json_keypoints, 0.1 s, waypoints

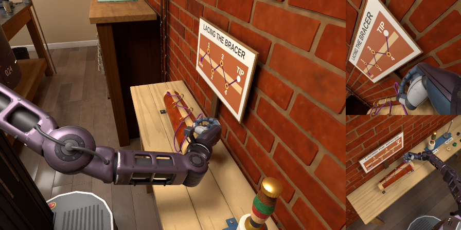R 628 -175 154, -1 100 -9, 100 1 0, 0, tips 15 31 91, 16 43 92, 6 38 52, -9 36 47, -19 35 42. Base. Camera 399 -661 568, 22 77 -60, 96 -27 1
{"arm": {"points": [628.8, -294.1, 165.5, 618.1, -174.7, 154.3, 638.1, -174.6, 154.2], "thumb": [15.4, 30.5, 90.8], "index": [16.4, 43.1, 92.1], "middle": [5.7, 37.9, 52.4], "ring": [-8.6, 35.8, 46.9], "little": [-18.7, 35.1, 42.4]}, "base": [0.0, 0.0, 0.000]}

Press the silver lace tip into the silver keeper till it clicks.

{"arm": {"points": [628.9, -296.1, 168.8, 618.1, -177.4, 151.9, 638.1, -177.3, 151.7], "thumb": [16.0, 40.0, 85.6], "index": [17.9, 33.0, 84.9], "middle": [5.7, 37.9, 52.3], "ring": [-8.7, 35.9, 47.8], "little": [-17.9, 34.3, 43.1]}, "base": [0.1, 0.1, 0.000]}
